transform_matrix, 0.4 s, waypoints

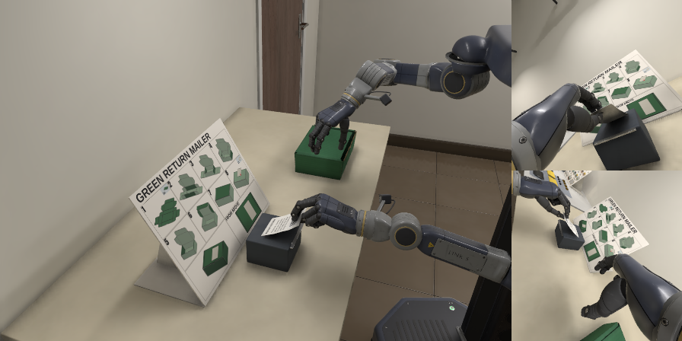R 477 -104 171, 15 9 -99, 85 50 17, 80, tips 15 -1 125, 23 94 126, 6 94 125, -10 40 66, -21 39 60. L 576 180 129, 76 -28 -59, -59 10 -80, 0, tips 16 -46 123, 24 -56 124, 6 -59 124, -10 -40 59, -21 -40 53. Base. Camera 651 974 742, 3 -86 -51, -100 -2 -2
right matrix: -0.510 0.847 0.147 0.477 0.860 0.503 0.088 -0.104 0.001 0.171 -0.985 0.171; gripper: 0.080; thumb: 0.015 -0.001 0.125; index: 0.023 0.094 0.126; middle: 0.006 0.094 0.125; ring: -0.010 0.040 0.066; little: -0.021 0.039 0.060
left matrix: -0.282 -0.592 0.755 0.576 -0.956 0.103 -0.276 0.180 0.085 -0.799 -0.595 0.129; gripper: 0.000; thumb: 0.016 -0.046 0.123; index: 0.024 -0.056 0.124; middle: 0.006 -0.059 0.124; ring: -0.010 -0.040 0.059; little: -0.021 -0.040 0.053
base: 0.000 0.000 0.000

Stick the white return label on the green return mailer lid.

left matrix: -0.281 -0.589 0.757 0.569 -0.956 0.103 -0.275 0.182 0.084 -0.801 -0.592 0.178; thumb: 0.017 -0.053 0.120; index: 0.023 -0.051 0.122; middle: 0.006 -0.055 0.123; ring: -0.010 -0.041 0.057; little: -0.022 -0.042 0.051
